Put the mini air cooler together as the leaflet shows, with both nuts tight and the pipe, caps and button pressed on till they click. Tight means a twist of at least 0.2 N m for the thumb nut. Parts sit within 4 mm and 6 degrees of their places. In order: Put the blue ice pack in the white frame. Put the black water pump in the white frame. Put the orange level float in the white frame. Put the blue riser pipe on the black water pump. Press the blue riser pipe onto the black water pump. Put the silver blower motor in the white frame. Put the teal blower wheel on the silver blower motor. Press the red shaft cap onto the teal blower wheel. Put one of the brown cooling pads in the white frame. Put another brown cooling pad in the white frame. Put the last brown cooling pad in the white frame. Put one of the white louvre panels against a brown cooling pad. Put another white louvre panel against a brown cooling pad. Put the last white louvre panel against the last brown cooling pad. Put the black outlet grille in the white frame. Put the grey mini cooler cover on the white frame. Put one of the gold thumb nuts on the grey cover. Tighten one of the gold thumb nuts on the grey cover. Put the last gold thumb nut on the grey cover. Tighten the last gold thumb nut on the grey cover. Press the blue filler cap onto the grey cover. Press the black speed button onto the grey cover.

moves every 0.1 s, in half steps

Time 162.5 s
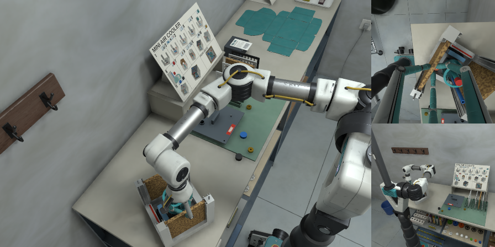C551 R484758357504600498452504588015t500487700i513507699m488507699e535675429

Rt500502500i501501501m499500501
R500498496t500501500i500500501m499500500
R500496496t500500499i501500500
Rt500499499m499500499
R501496497t500498500i502500500m498500500
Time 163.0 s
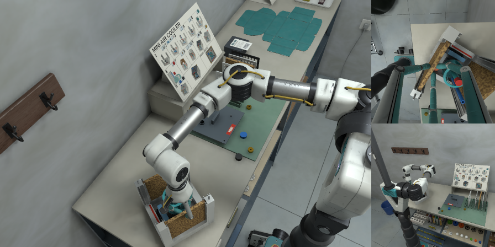C551 R484758357504600498452504588019t500484700i513508699m486509699e535674429

Rt500498500i503501500m498501500
Rt500494500i505502500m496502500
hold
Rt500497499i502501500m498501500
R503494496t500498499i502501500m498501500
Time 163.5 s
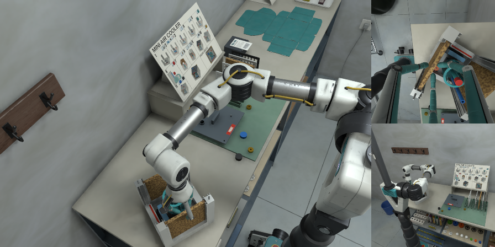C551 R484758357504600498452504588029t500479700i518510699m482511699e535674429

R502476499t500493500i506504500m493503500
R505452504500502500500m493503500
R511436524500504500500e513458527
R519434547500508500500e521460546
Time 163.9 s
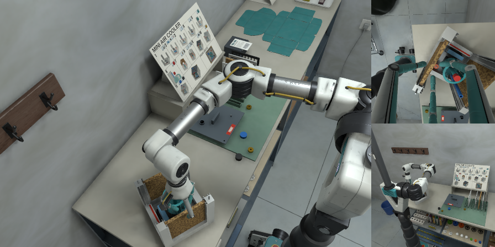C551 R485751358504600498453504588043t500472700i524514699m476514699e535671431

R526454572500510500500i501500500e532470567
R533474589500514500500
R541494612502516499500
R547500631502518499500
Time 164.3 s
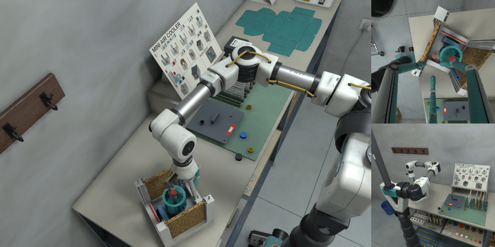C551 R490746373503600497460504591043t500472700i525514699m475514699e543666444

R552502645502520499500
R554502651502522499500
R556502652502524499500
R555504653502524499500
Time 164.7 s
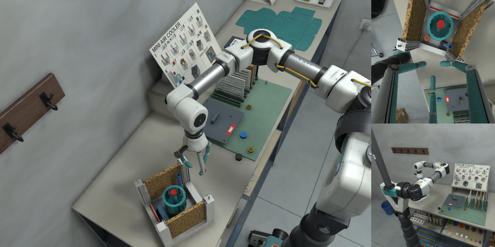C551 R499746399503600497472503596044t500472700i525514699m475514699e559667464

R556504652502522499500e613500589
R555504650504522498500e614498579
R555502650504522500500e616496569
R555504650504522498500
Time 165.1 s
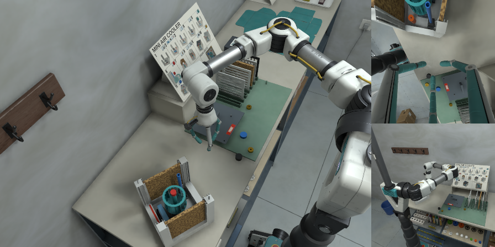C551 R508747425502600498485502599044t500472700i525514699m475514699e578666478

R554504651502522499500
R555504653502522499500
R555504653503522501500
R556502652503522501500
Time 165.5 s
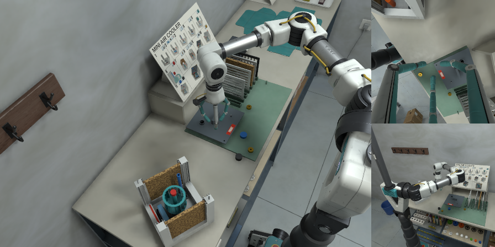C551 R518749452502600498498502600044t500472700i525514699m475514699e598668487

R556502652503524501500e601504522
R556502652502524499500e588500515
R555502653502522499500
R554502651503522501500
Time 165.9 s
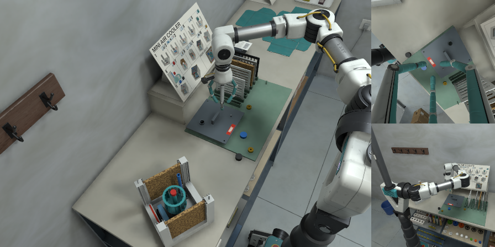C551 R527749479502600498512502599044t500472700i525514699m475514699e614668490

R555504653503522501500
R556502652503522501500
R556502652503522501500
R555502650503522501500
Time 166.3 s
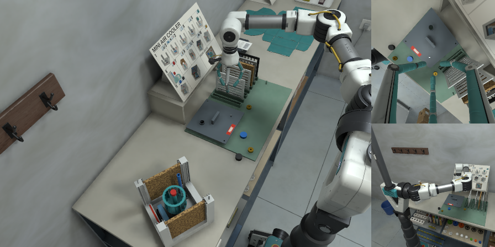C551 R537750506501600498525501597044t500472700i525514699m475514699e624670490

R555502650503524501500
R555502653503524501500e495502498
R555502653503522501500
R554502651504522500500
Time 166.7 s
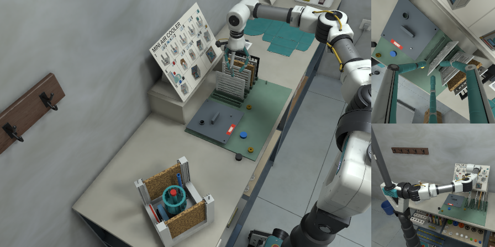C551 R546751533501600498538501592044t500472700i525514699m475514699e624671490

R550500637504520500500
R545502619504518500500
R536508594503514501500
R528514571503510501500
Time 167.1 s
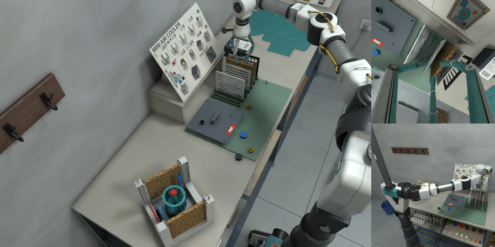C551 R554752556500600499548501588044t500472700i525514699m475514699e616673490

R517526543503508501500
R510532522
R506528506
hold
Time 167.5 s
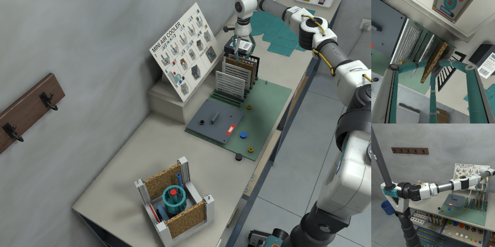C551 R556758562500600499551501586044t500472700i525514699m475514699e610676489

hold
R501498493
hold
hold
hold
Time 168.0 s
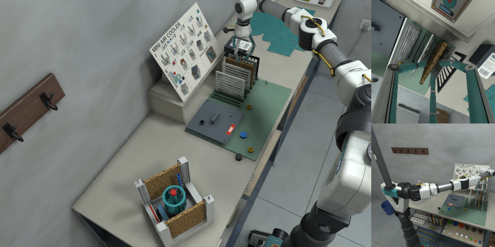C551 R556759562500600500551500586044t500472700i525514699m475514699e610677489

hold
hold
R502494492
R504494491
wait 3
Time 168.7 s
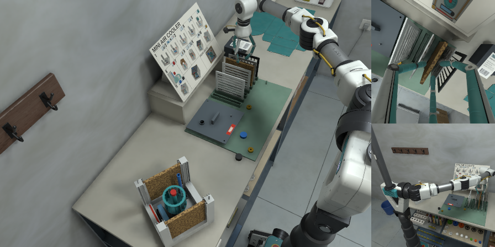C551 R557758562500600500551500586044t500472700i525514699m475514699e610676489

hold
R503506494t500505500i497498500m504498500
R505518493i496498500
R505530493t500505500m504498500
R503532494t500501500i500501500m500501500
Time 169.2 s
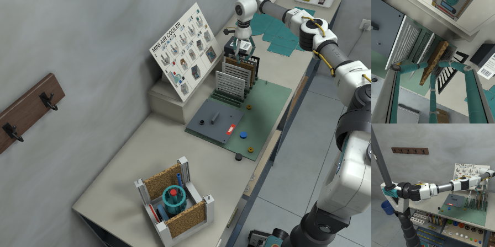C551 R557761562500600500551500586035t500477700i521512699m479512699e611678489

R502528495t500505499i495497499m506497499
R503522494t500501500i499499500m501499500
Rt500503499i497498499m503498499
Rt500498501i500500501m499500501
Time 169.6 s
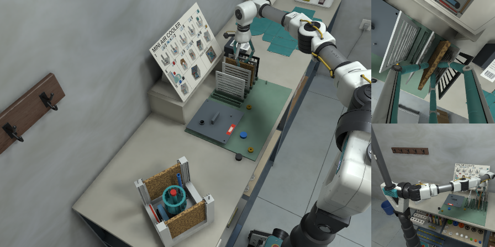C551 R557766562500600500551500586029t500480699i519511699m482510699e610680489

R501498493
hold
hold
Rt500505500i495497500m505497500
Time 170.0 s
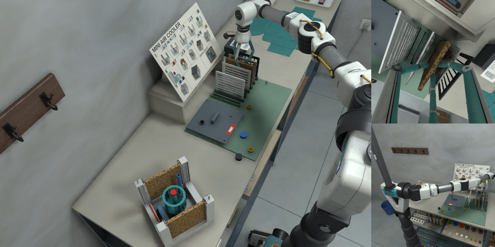C551 R557766562500600500551500586030t500479700i518511700m481510700e610680489

hold
Rt500505500m504498500
Rt500506500
hold
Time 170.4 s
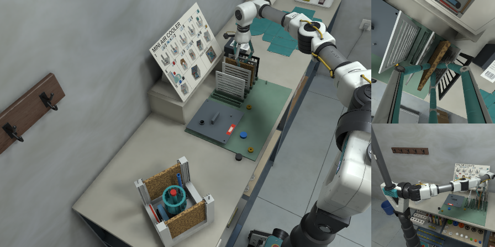C551 R557766562500600500551500586019t500485700i514508700m486508700e610680489

Rt500507499
Rt500509498i499498500m501498500
Rt500509497m502497499
Ri498495499m502495498
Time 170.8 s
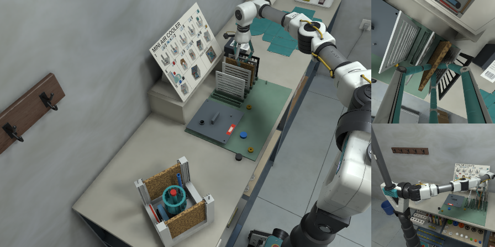C551 R557766562500600500551500586017t500489700i514510700m486510700e610680489

Ri498493498m503493497
Ri497491498m502491498
Rt500506497i497491497m503491498
hold
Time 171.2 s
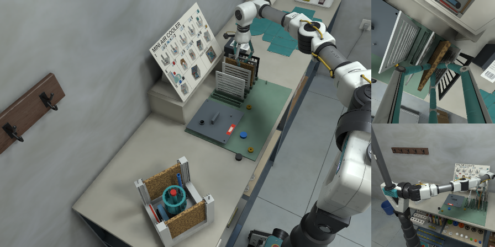C551 R557767562500600500551500586016t500487700i513507699m486507699e610680489

R503492494
R503472494
R503448494
R503418494
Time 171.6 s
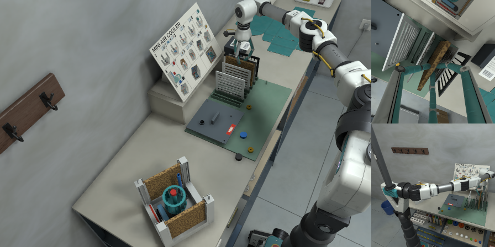C551 R557762562500600500551500586016t500486700i513507699m487507699e611679489

R503394494
R501370493
R500354491
R498350483500496500500
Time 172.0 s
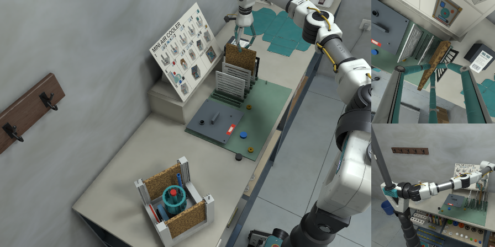C551 R557740562499600500551500586016t500486700i513507699m487507699e613670490

R493356470500490500500
R485372444501478497500
R475392418501468497500
R465424391502456499500e544472501
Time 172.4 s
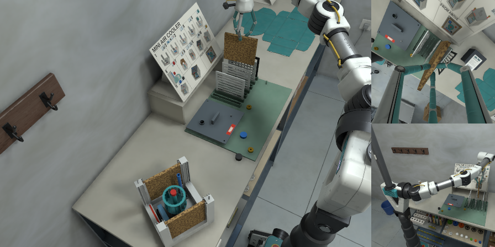C551 R554719553500600501539499592016t500486700i513507699m487507699e616660489

R460450374502450499500e544480501
R454474359500442500500
R448484348499438498500
R444490341499434498500
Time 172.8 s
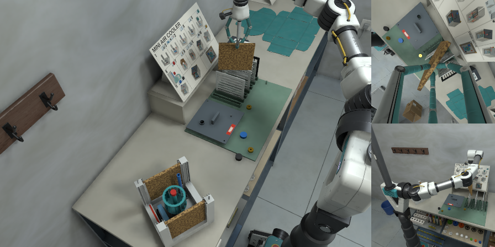C551 R545715529500600502506498600016t500486700i513507699m487507699e624658489

R445490338499434498500
R444490337500434500500
R447490337500432500500
R445492338499432498500e464488497
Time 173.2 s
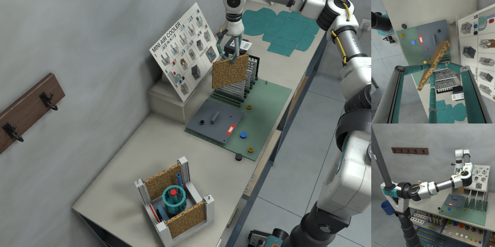C551 R536713502499600504466496594016t500486700i513507699m487507699e623657489

R445492338499432498500
R445490338501434497500
R445490338501434497500
R446490340501434497500e426482486
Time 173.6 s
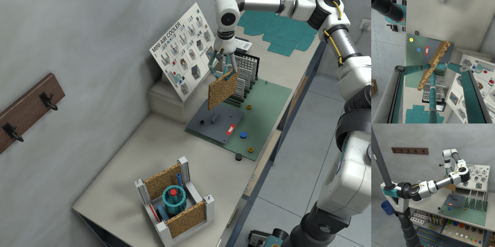C551 R526712475500600505432496573016t500486700i513507699m487507699e614654488

R446492340501434497500e419480481
R446490340501434497500e411480476
R446490340501434497500e403482469
R446490340501434497500e396484461
